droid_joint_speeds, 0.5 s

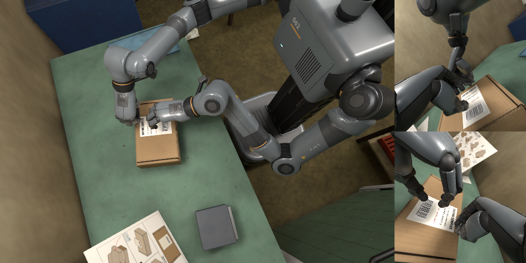R joints 61 31 -38 77 69 -77 -14, 682 -52 910, -4 -6 -100, 52 85 -7, 0, tips 16 42 122, 24 55 125, 6 52 125, -13 51 121. L joints 32 17 -38 114 -2 -76 41, 606 -4 941, 39 -11 -92, -89 22 -40, 23, tips 17 -25 124, 25 -65 125, 6 -65 125, -14 -65 121. Torso joints 563. Base. Camera 579 294 1657, -10 -28 -96, -93 37 -1

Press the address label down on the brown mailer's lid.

[-0.21, 0.23, 0.18, 0.17, 0.28, -0.12, -0.50, 1.00, 0.005, 0.039, -0.017, -0.002, -0.025, -0.010, 0.000, -0.013, -0.006, 0.000, 0.000, 0.000, 0.12, -0.04, 0.06, -0.10, 0.14, -0.11, -0.04, 0.78, 0.000, 0.000, 0.000, 0.000, 0.000, 0.000, 0.000, 0.000, 0.000, 0.000, 0.000, 0.000, 0.000, 0.000, 0.000, -0.002]
